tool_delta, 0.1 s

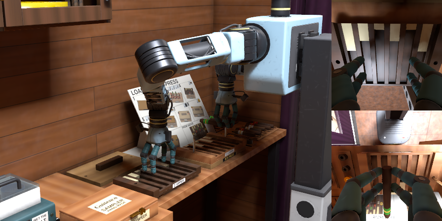R 231 496 1708, 2 100 0, -60 1 -80, 15, tips 19 -15 131, 19 16 130, -19 16 131, -19 -15 131. L -28 556 1432, 0 100 0, 60 0 80, 86, tips 19 51 131, 19 -51 131, -19 -51 131, -19 52 131. Base. Camera 617, 0 25 97, 100 1 0

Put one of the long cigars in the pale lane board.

R504564528499502500486t500504499i500494498m500493498r500507498 L500500500t500500500i500499500m500500500r500500500 B500500500
